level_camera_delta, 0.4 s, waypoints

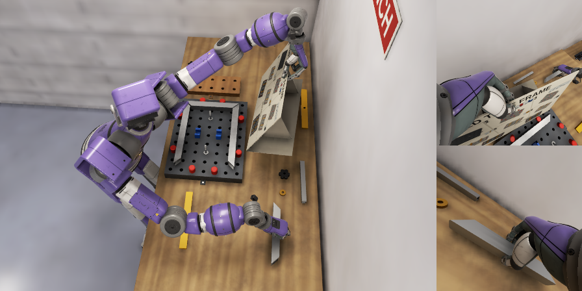R 198 1499 603, 0 100 1, 99 0 -12, 24, tips 15 27 124, 24 66 125, 6 66 125, -10 40 61. L 239 1096 1082, -56 79 -24, -82 -50 26, 0, tips 16 -39 124, 24 -52 125, 5 -51 125, -10 -43 55. Base. Camera 1529, -2 82 57, 100 2 0

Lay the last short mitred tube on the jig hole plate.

R465450539500478500485t502527490i498485495m500487494r500501496 L499499500500500500500t506468483i497513495m499517490r500501501 B500500500
